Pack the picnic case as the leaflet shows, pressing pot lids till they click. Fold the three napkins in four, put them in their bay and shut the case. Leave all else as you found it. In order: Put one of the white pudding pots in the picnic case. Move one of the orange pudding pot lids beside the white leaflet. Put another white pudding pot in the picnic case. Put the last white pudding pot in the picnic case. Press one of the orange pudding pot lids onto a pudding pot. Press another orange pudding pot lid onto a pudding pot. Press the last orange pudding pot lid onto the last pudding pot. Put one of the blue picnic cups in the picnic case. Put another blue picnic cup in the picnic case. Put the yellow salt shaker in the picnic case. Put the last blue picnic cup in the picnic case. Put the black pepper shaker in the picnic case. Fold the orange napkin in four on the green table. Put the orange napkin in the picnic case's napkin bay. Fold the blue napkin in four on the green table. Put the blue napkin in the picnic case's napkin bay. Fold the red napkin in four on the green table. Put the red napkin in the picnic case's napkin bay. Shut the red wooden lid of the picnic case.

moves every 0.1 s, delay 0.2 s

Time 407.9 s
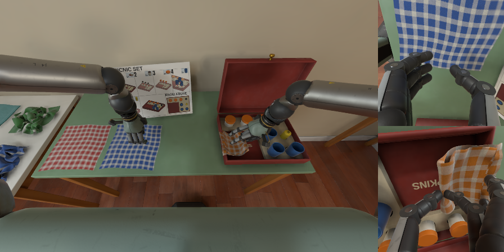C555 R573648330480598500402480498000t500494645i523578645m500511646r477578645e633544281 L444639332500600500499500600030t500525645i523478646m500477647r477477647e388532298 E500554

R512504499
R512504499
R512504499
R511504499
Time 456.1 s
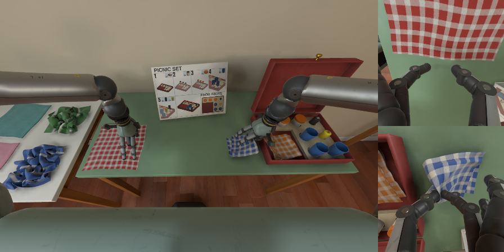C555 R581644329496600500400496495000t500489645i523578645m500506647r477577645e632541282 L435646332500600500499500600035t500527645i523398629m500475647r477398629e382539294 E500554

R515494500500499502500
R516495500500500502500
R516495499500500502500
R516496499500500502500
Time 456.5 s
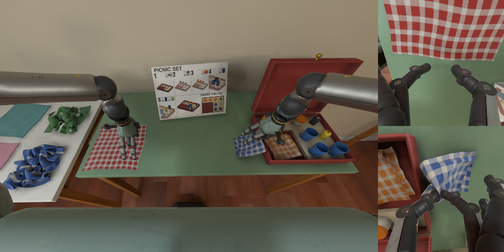C555 R588641329493600500400493494000t500489645i523578645m500506647r477577645e636541276 L435646332500600500499500600035t500527645i523398629m500475647r477398629e382539294 E500554

R516497499500500502500e504499492
R516498499500501502500
R517499499500501502500
R516500499500500502500
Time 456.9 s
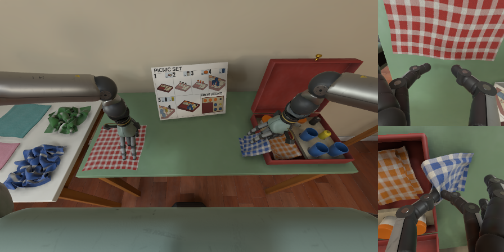C555 R595641330490599500401490495000t500489645i523578645m500506647r477577645e639542271 L435647332500600500499500600035t500527645i523398629m500475647r477398629e382540294 E500554

R516499499500500502500
R516500499500501502500
R517501499500501502500
R516502499
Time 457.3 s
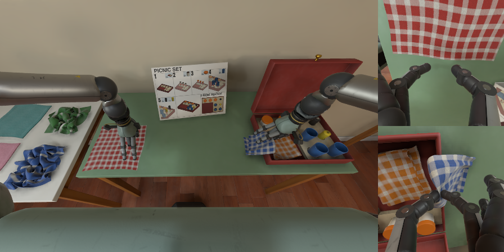C555 R602641330486599500401486495000t500489645i523578645m500506647r477577645e641544266 L435647332500600500499500600035t500527645i523398629m500475647r477398629e382540294 E500554

R516502499500501501500
R516503499500501502500
R515503499
R515503499500500501500
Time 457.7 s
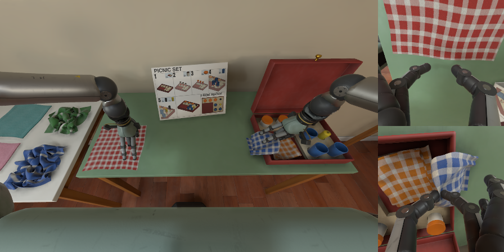C555 R609643330483599500401483496000t500489645i523578645m500506647r477577645e642545264 L435647332500600500499500600035t500527645i523398629m500475647r477398629e382540294 E500554

R514502500500501501500
R511502499500501501500
R506501499
hold
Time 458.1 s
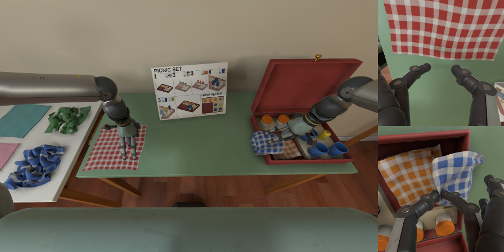C555 R615644330481598500402481497000t500489645i523578645m500506647r477577645e642546262 L435647332500600500499500600035t500527645i523398629m500475647r477398629e382540294 E500554

hold
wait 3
R499498499
hold
hold
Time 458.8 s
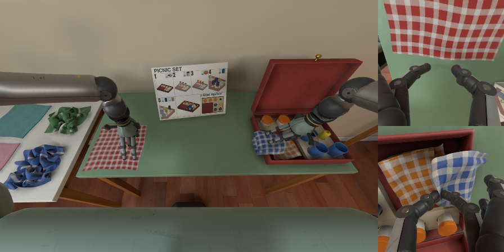C555 R616644330481598500402481497000t500489645i523578645m500506647r477577645e642546262 L435647332500600500499500600035t500527645i523398629m500475647r477398629e382540294 E500554

R499499499500500501500
hold
R500499499500500500500
hold
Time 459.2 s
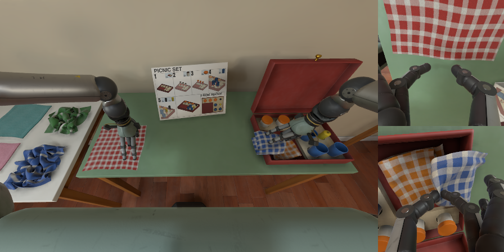C555 R616644330481598500402481497000t500489645i523578645m500506647r477577645e642546262 L435647332500600500499500600035t500527645i523398629m500475647r477398629e382540294 E500554

R504500499
R508502499
R510504499500501501500
R511504499
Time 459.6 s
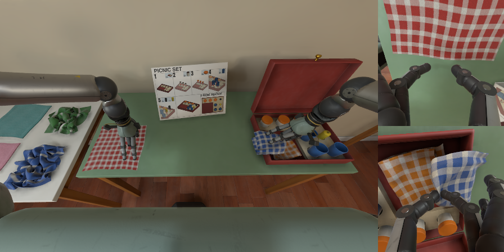C555 R617645330481598500402481497000t500489645i523578645m500506647r477577645e643546262 L435647332500600500499500600035t500527645i523398629m500475647r477398629e382540294 E500554

R511503499
R511503499
R510503499
R510503499500501500500
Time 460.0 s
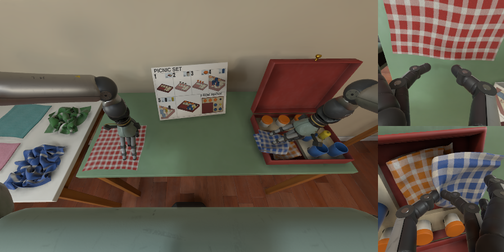C555 R622647331480598500402480498000t500489645i523578645m500506647r477577645e643547262 L435647332500600500499500600035t500527645i523398629m500475647r477398629e382540294 E500554

R510503499
R511503499
R510504500500500500500
R510504500
